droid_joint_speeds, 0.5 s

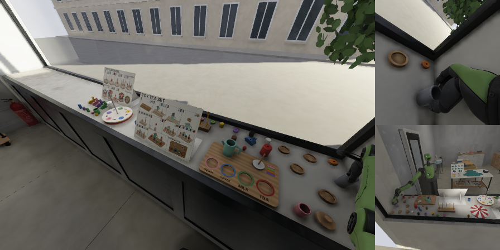R joints 56 33 41 -66 9, 645 -565 69, -12 -17 -98, 81 -59 0, 38, tips 15 18 125, 24 72 126, 6 71 125, -10 40 66. Torso joints 749. Base. Camera 130 29 599, 73 26 -63, 34 -94 0

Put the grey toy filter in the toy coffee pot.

[-0.04, -0.06, 0.31, -0.25, -0.01, 0.78, 0.002, 0.010, -0.002, -0.001, -0.008, -0.001, 0.000, -0.006, -0.002, 0.000, 0.000, -0.007, 0.000, 0.000, 0.000, 0.000]
